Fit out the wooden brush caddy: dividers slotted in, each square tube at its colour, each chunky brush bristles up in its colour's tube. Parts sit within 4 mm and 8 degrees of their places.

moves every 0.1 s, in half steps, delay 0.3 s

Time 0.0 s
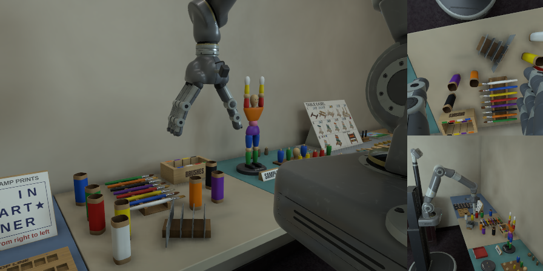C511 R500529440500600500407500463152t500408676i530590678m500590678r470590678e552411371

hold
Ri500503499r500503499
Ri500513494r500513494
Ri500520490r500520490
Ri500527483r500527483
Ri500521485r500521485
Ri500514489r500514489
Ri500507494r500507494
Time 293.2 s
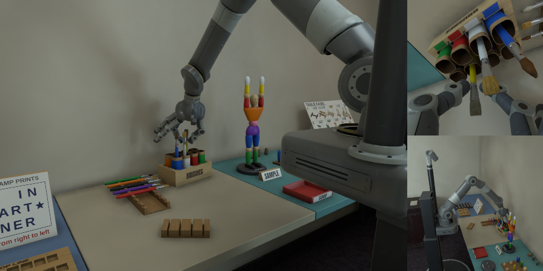C511 R481559533486591538402491484017t500479676i530618662m500518678r470618663e537432446

Ri500502499
Rr500501499
R500498500
R500482500i500501499r500502498
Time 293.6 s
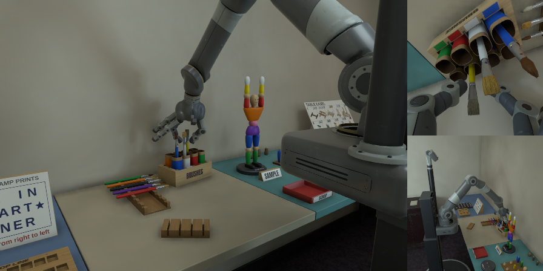C511 R481559533486591538402491484026t500474676i530624657m500524678r470624658e537432447

R500464500
R500452500
R501448502
R501452502
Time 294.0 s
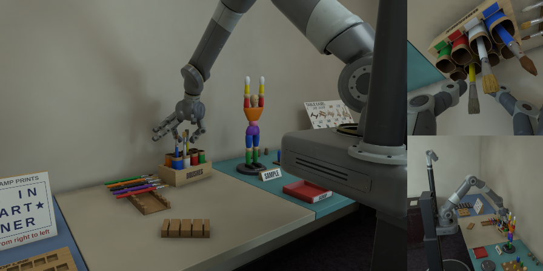C511 R481557533486591538402491484026t500474676i530623658m500524678r470623659e538431446

R500460500
R500478500
R500494500
hold
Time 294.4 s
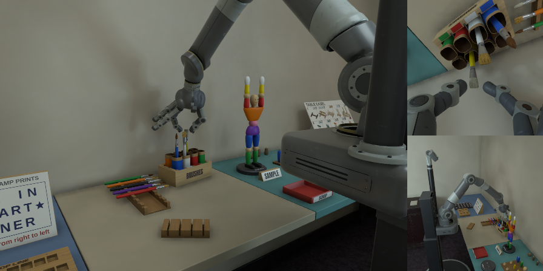C511 R481546533485591539402491484026t500474676i530623658m500524678r470623659e542426443

hold
hold
R493486485498506501500t500504500m500495500r500502498
R486474466497514502500t500502499i500501499m500497499r500501499
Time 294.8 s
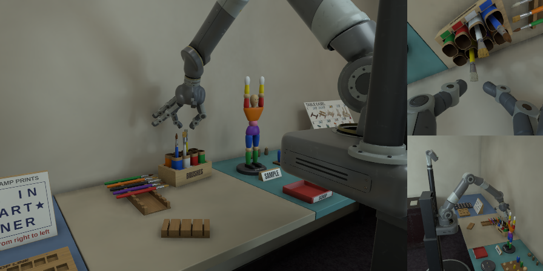C511 R481544533486591538402491484026t500474676i530623658m500524678r470623659e543425442

R475478435493526504500t500502500i500499500m500497499r500500499
R462494408490538506500i500501498r500503497
R455514393487548509500t500501500i500501499m500498500r500502498
R454528392486554511500r500503498
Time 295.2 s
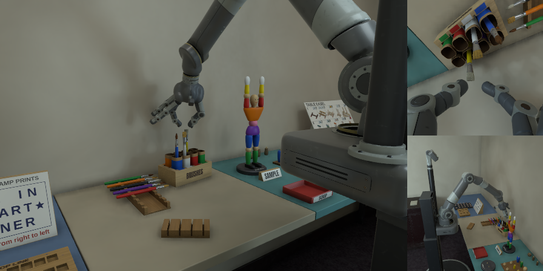C511 R480542531486591538401490487023t500476676i530623658m500522678r470622659e542424439

R459544396485556514500i500505495m500499500r500504496
R461558399487558518500t500501500i500504497r500503497
R465576408490558518500i500505496m500499500r500503498
R469588422492554517500i500503497r500499501e441536460
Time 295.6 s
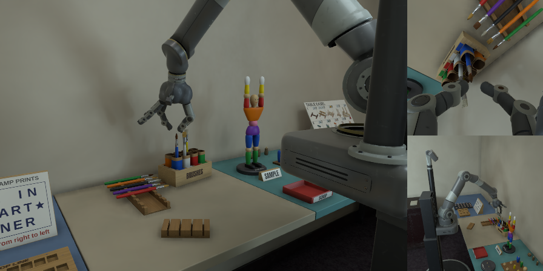C511 R471543507492594533405483525019t500477676i530619662m500519678r470620661e535423427

R478598443495548518500i500499500r500497503
R486600459498542515500i500502498m500501500r500501499
R493582478498530511500t500501500i500503497m500499500r500502498
R496556491500516507500i500505496m500501500r500504496
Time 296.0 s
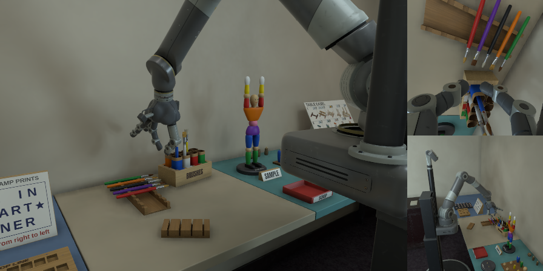C511 R464556489493595529424476561018t500478676i530623659m500518678r470624657e524429418

R501528497500508504500i500505496
R502508499r500505496
Ri500503497
Rr500503497
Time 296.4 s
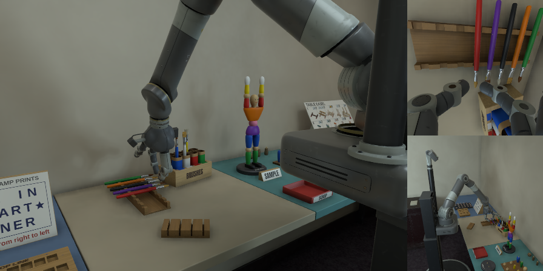C511 R461577481492595529447471580017t500478676i530620662m500518677r470621660e514438414

R499502503i500501499
R496516509500496500500
R493532519500494500500
R494540520
